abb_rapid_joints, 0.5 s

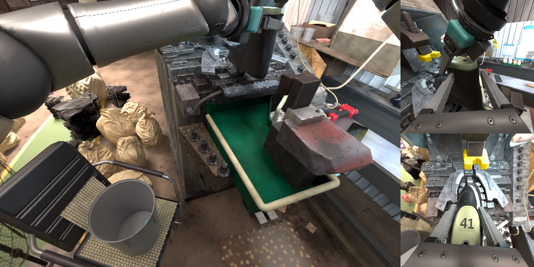R joints 104 53 -73 72 -108 82 25, 588 -359 1251, 66 -8 -75, -14 -99 -2, 55. L joints 99 -7 -87 68 55 -23 -136, 511 -330 1256, 50 -84 -21, -86 -51 1, 64. Torso joints 290. Camera 90 -26 1345, 70 -23 -68, -31 -95 0
T_ROB_R: MoveAbsJ [104.5,52.9,-72.9,71.9,-108.1,82.1,25.2], vmax, fine, tool0;
T_ROB_R: g_MoveTo 54.6;
T_ROB_L: MoveAbsJ [98.9,-7.2,-87.1,67.6,54.6,-23.2,-135.6], vmax, fine, tool0;
T_ROB_L: g_MoveTo 64.0;
Set_torso [289.5];

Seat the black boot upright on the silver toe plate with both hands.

T_ROB_R: MoveAbsJ [102.3,49.0,-72.0,57.7,-107.4,74.1,14.0], vmax, fine, tool0;
T_ROB_R: g_MoveTo 46.3;
T_ROB_L: MoveAbsJ [97.5,-20.6,-89.1,41.5,81.1,-17.1,-164.3], vmax, fine, tool0;
T_ROB_L: g_MoveTo 61.6;
Set_torso [290.7];
